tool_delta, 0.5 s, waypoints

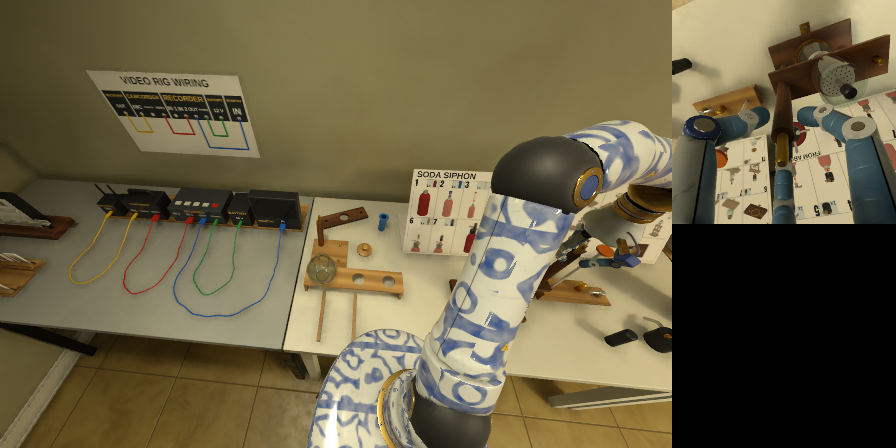R 545 494 315, 1 100 1, -60 0 80, 30, tips 0 -24 146, 20 11 146, -19 11 146. Base. Camera 1601, 0 77 64, 100 0 0

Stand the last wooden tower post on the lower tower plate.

R500500493500500500511t500496501i505503501m494503501 B500500500
